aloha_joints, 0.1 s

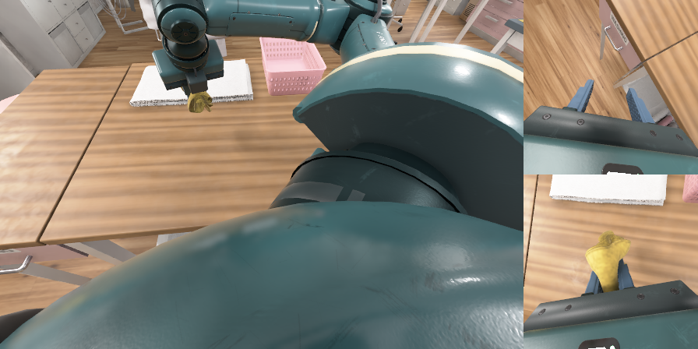R joints 85 68 -74 127 65 -99 -96, 439 -319 990, 42 -25 -87, -50 -87 1, 21. L joints 93 69 -95 139 55 -76 -105, 419 234 940, 57 -2 -82, 0 -100 2, 60. Torso joints 347. Base. Head -54 54. Camera 72 -59 1265, 34 -47 -81, -81 -58 0
[1.616, 1.208, -1.665, 2.426, 0.966, -1.320, -1.828, 0.54, 1.489, 1.191, -1.297, 2.220, 1.142, -1.725, -1.675, 0.19, 0.347, 0.000, 0.000, 0.000, -0.950, 0.948]

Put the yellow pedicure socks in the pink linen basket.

[1.616, 1.208, -1.665, 2.426, 0.966, -1.320, -1.828, 0.54, 1.475, 1.305, -1.281, 2.209, 1.143, -1.676, -1.762, 0.11, 0.347, 0.000, 0.000, 0.000, -0.948, 0.948]
